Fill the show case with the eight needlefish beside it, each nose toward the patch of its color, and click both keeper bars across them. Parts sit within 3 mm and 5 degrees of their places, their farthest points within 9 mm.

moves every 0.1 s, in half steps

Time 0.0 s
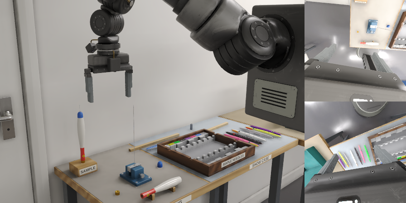C515 R626585574500600500415500447110e683505588 L468565488500600500585500553110e472465433

hold
B500500503
B500500511
B500500524
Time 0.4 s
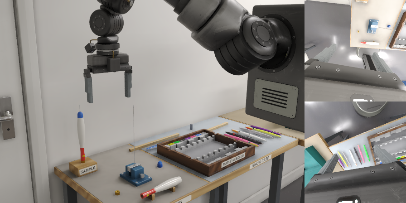C515 R624585575500600500416500446110e682505589 L467565485500600500584500554110e472465431

L498500497 B500500536
R496498498 B500500548
B500500557
R496498498 B500500565
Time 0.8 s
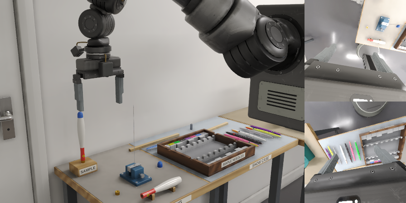C515 R606584575500600500425500434110e664505597 L464565464500600500576500566110e475465413

L501500497 B500500572
B500500577
R500500500 B500500582
B500500584
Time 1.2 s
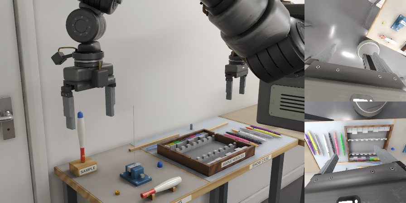C515 R578585570500600500441500419110e630505604 L464565430500600500559500581110e486465384

R499500498 B500500583
B500500580
B500500577
B500500571
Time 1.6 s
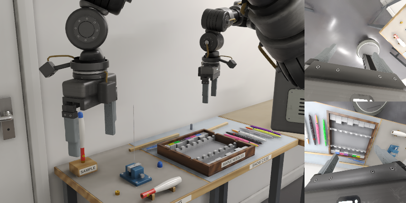C515 R551585559500600500461500408110e594505604 L472565397500600500539500592110e504465357

B500500565
B500500556
R501500502 B500500546
B500500534
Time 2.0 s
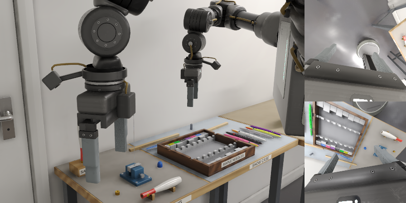C515 R535584549500600500475500403110e569505599 L482565376500600500525500597110e521465340

R502500503 L499498503 B500500523
B500500511
R504500502 L499498505
hold
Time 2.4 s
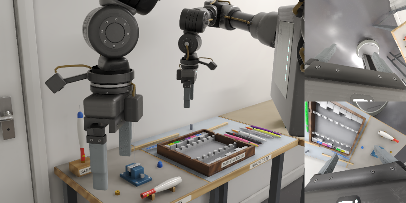C515 R533584546500600500478500402110e563505597 L484565373500600500522500598110e526465337

R501500502
hold
hold
hold
R509506511500500500460e513496506
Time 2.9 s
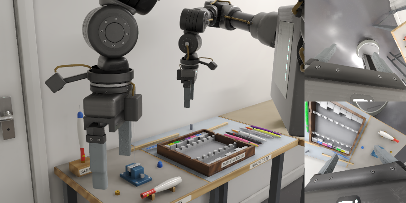C515 R533584547500600500478500402110e563505597 L484565373500600500522500598110e526464337

R520516526500500500460e530492515
R541532550500500500460e557492527
R558546571500500500460e585494538
R572556588500500500460e607508544
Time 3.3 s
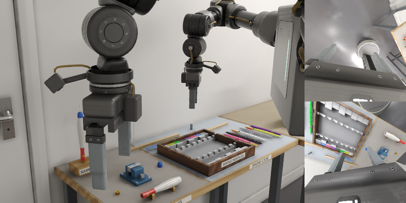C515 R539590555500600500478500402063e573504602 L483565373500600500522500598110e525464337

R579560595500502500461e621532545
R583560595500504500500
R588560595500508500500
R591556593500512500500
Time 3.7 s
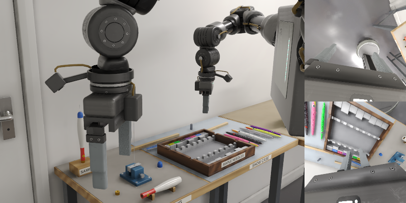C515 R555602573500600499476499403024e598513610 L484565373500600500522500598110e526464337

R595550591501516502500
R600548587503520501500
R603544585502524499500
R605542584502526499500e630524473 Le500500500
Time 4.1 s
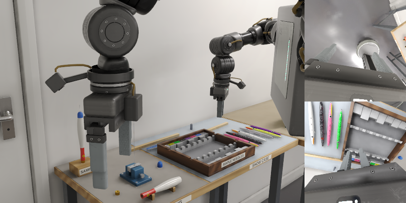C515 R573611591500600499464499407024e627524609 L484565373500600500522500598110e526464337

R606538586500528500500e618498468
R611534590502528499500
R612530592502528499500
R608528585503526501500
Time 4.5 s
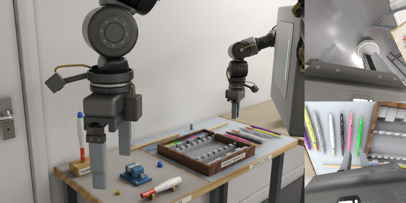C515 R594618608500600499448499415024e648524603 L484565373500600500522500598110e526465337

R610528584503528501500
R610526581500526500500e557500467
R612524580500526500500e545504474
R612522580500524500500e534502478
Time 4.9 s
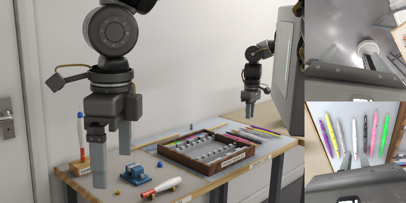C515 R615623624500600499433499425024e660523597 L484565373500600500522500598110e526464337

R612522576502522499500e523504484
R602530568502520499500
R583540555502516499500
R552546537502510499500
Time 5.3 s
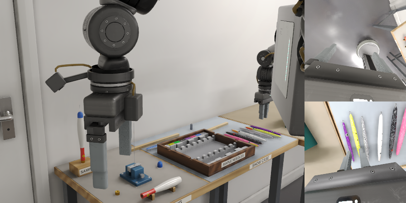C515 R635629637500600499424500435024e662525595 L484565373500600500522500598110e525464337

R526542520
R509528507
R501516502
hold
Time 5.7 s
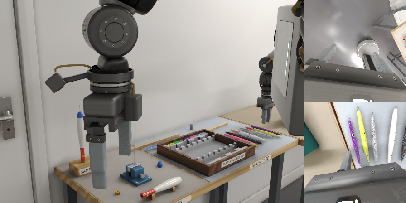C515 R639635640500600500423500437024e660527597 L484565373500600500522500598110e525464337

R499502498
hold
hold
hold
R499516498
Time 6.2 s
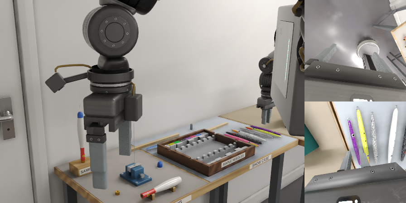C515 R639636640500600500423500437024e660528597 L484565373500600500522500598110e525464337

R499532498
R499544498499500503500
R500542500
R500534500500500500500
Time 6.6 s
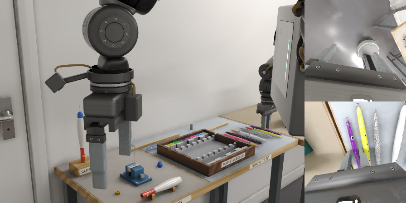C515 R639643640499600500423499437024e657531598 L484565373500600500522500598110e525464337

R500522500500500500476
hold
hold
hold
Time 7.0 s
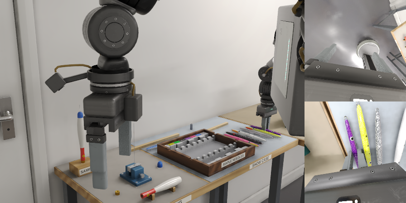C515 R638646640499600500423499437014e656533598 L484565373500600500522500598110e525464337

hold
R500500500
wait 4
R500498500
R500488500
R499470498
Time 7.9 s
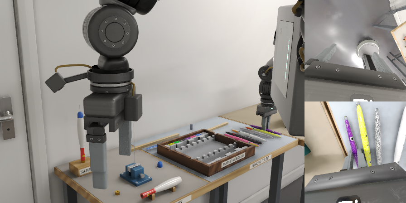C515 R638644640499600500423499437014e656532598 L484565373500600500522500598110e525464337

R497438495500496500500
R490414492500488500500e536458482
R472414477500468500500
R449434460500444500500
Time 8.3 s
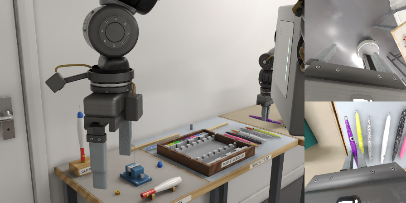C515 R636631638499600500428499430014e662525595 L484565373500600500522500598110e525464337

R426464441500416500500
R408486431500398500500
R405498426500390500500e472488516
R405500426500386500500e465496520
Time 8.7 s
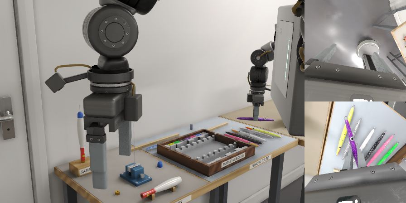C515 R619627624500600500492500400014e660520597 L483565373500600500522500598110e525464337

R409500428500386500500e459500524
R412500429499386498500e452502528
R410500430498386501500
R411500431498386501500
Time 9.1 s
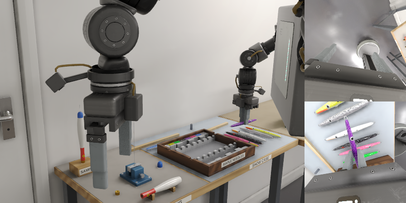C515 R602627610500600500563500423014e651520602 L484565373500600500522500598110e526464337

R414500432500386500500
R413498430500386500500
R412500429500386500500
R409500428500388500500
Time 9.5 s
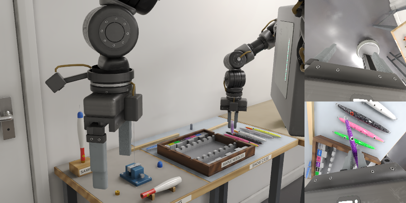C515 R585627596500600500599500488014e636522607 L484565373500600500522500598110e526464337

R402500423500390500500
R396500417500394500500
R396504417499410498500e358526511
R401512421500430500500
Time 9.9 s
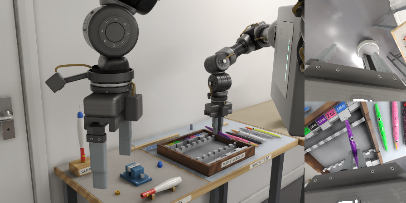C515 R565627581501600500586499552014e612528611 L484565373500600500522500598110e526465337

R428522445500456500500
R458534464498476501500
R483530487498490501500
R495520496
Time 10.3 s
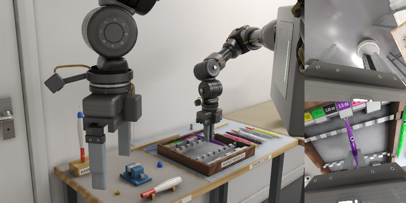C515 R557633574500600500576500565014e596532610 L483565373500600500522500598110e526465337

R501510502
hold
R500502500
hold
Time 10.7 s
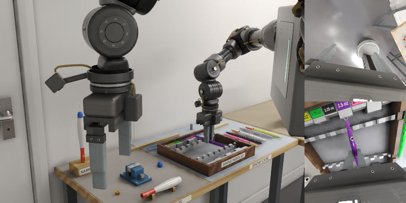C515 R557634575500600500576500565014e596532609 L483565373500600500522500598110e526465337

hold
hold
R502512499500498500500
R502526499
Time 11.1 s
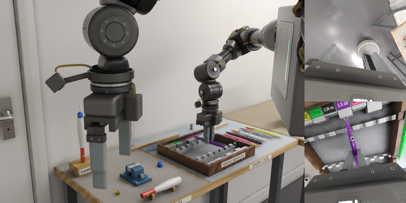C515 R557634575500600500576500565014e596533609 L484565373500600500522500598110e526465337

R502532499502498499500
R500526500
R500518500
R500512500501500502510
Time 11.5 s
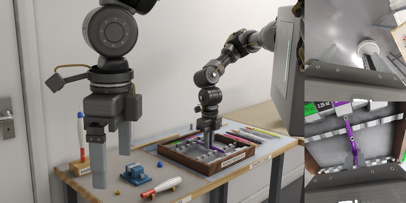C515 R557640574501600500575499566014e594535609 L484565373500600500522500598110e526465337

R500506500
hold
hold
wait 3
R500490500
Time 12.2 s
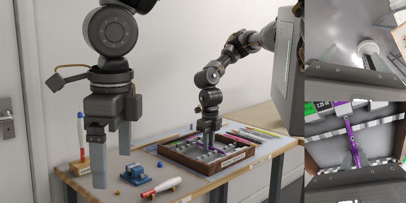C515 R558641574500600501575499566024e594536609 L484565373500600500522500598110e526465337

R500476500
R504450502
R515432510
R541438530
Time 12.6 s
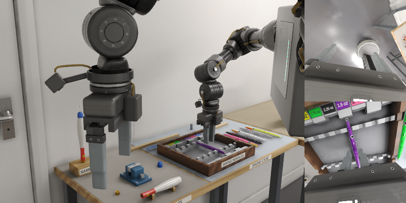C515 R558632575500600501575500566024e598532610 L483565373500600500522500598110e526465337

R569458550
R597480571
R612492585499498498500
R622500593
